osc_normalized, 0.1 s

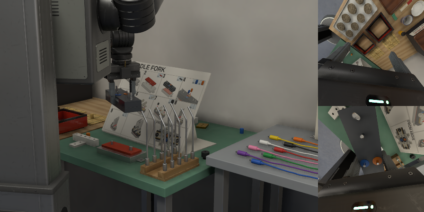R 320 -158 190, 1 0 -100, 54 -84 1, 56. L 608 293 361, 0 0 -100, 100 0 0, 110. Base. Camera -1169 -529 549, 96 16 -24, 16 -99 0

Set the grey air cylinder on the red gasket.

[-0.014, 0.013, -0.161, 0.008, 0.008, 0.149, 0.18, 0.000, 0.000, 0.000, 0.000, 0.000, 0.000, -1.00, 0.000, 0.000, 0.000]
